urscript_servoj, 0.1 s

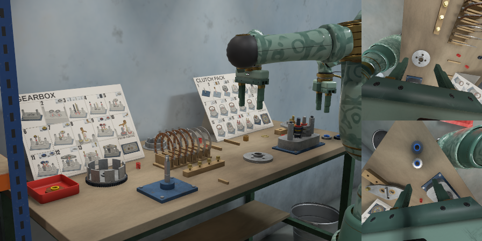R joints 85 56 -95 125 106 -98 40, 372 -226 139, -1 1 -100, -87 50 1, 53. L joints 86 64 -81 128 124 -113 9, 377 267 217, 1 0 -100, 100 -2 1, 67. Torso joints 357. Base. Camera -477 1364 466, 72 -65 -22, -67 -74 0
servoj([1.4768, 0.9831, -1.6618, 2.1871, 1.8584, -1.7050, 0.6953]) # right
rq_move(132) # right
servoj([1.4968, 1.1202, -1.4050, 2.2257, 2.1560, -1.9796, 0.1607]) # left
rq_move(99) # left
set_torso([0.357])
set_base([0.000, 0.000, 0.0000])

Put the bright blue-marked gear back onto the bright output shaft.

servoj([1.3583, 1.0511, -1.6527, 2.1571, 1.7400, -1.6394, 0.3189]) # right
servoj([1.4963, 1.1200, -1.4053, 2.2238, 2.1556, -1.9802, 0.1595]) # left
set_base([0.000, 0.000, -0.0001])
